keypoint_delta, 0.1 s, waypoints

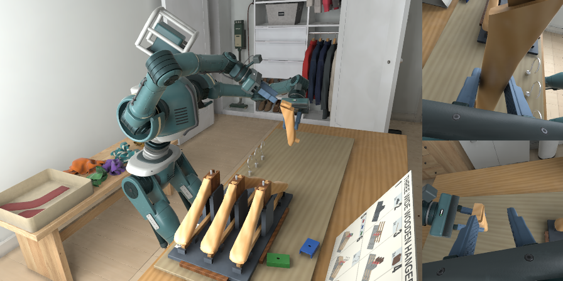R 209 338 1160, 79 60 -9, -20 12 -97, 44. L 289 481 1219, -31 63 -71, -90 5 44, 35. Base. Camera 678, -2 40 92, 100 6 0

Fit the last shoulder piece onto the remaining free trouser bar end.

R499500501501500498500500498 L478496488507473471502483489 B500500500
